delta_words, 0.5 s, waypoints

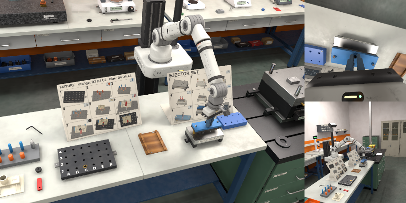R 385 1029 1116, 0 100 0, -80 0 -60, 9. Base. Camera 1150, 5 63 78, 100 -8 0

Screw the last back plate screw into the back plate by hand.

R up 1 cw 64 close 1 B500500500
